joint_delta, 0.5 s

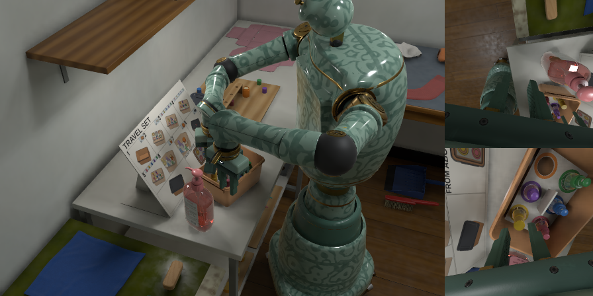R joints 77 8 -78 91 111 -122 38, 445 17 915, 0 0 -100, -99 13 0, 29. L joints 133 55 -125 115 -101 93 -117, 433 277 1036, -1 0 -100, 62 -78 -1, 28. Torso joints 320. Base. Camera 556 1162 1898, -10 -77 -63, -99 14 -2

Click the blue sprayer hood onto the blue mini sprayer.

R475678521687535478470500 L499500500500499499501500 B500500500
